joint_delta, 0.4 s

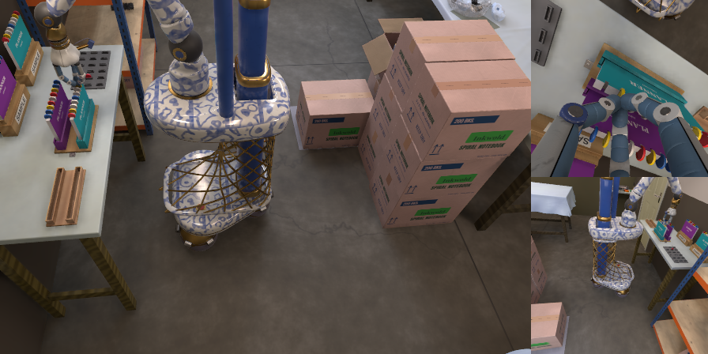R joints 23 18 26 117 -11 48 -81, 449 -6 936, -1 -1 -100, 0 100 -1, 0, tips 0 -6 147, 7 5 147, -7 5 147. Torso joints 511. Base. Camera -10 1170 1915, -12 -58 -80, -99 13 6

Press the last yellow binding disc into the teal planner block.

R508486502490509523487521t500488499i508504499m491505500 B500500500
